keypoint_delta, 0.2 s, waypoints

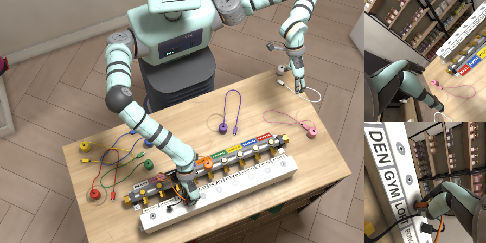R -45 1446 298, -35 89 -30, 59 -5 -81, 6, tips 11 26 104, 14 51 105, 5 38 54. L 347 1293 706, 0 100 0, -37 0 93, 81, tips 13 10 103, 18 -89 104, 3 -90 105. Base. Camera 1572, -4 92 39, 100 4 0

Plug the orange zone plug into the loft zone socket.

R500501500492502511509500489t501492500i499512500m500499505 L500500500 B500500500
